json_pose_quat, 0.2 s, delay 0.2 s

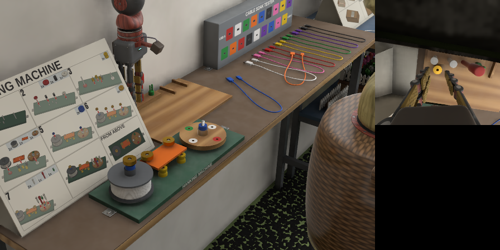R 684 124 70, 0 0 -100, 17 -99 0, 40. Base. Camera -178 1136 761, 48 -71 -51, -83 -56 0
{"arm": {"position": [0.684, 0.124, 0.070], "rotation": [0.000, 0.997, 0.083, 0.001], "gripper": 0.040}, "base": [0.000, 0.000, 0.000]}

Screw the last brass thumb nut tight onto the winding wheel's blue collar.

{"arm": {"position": [0.686, 0.125, 0.043]}}
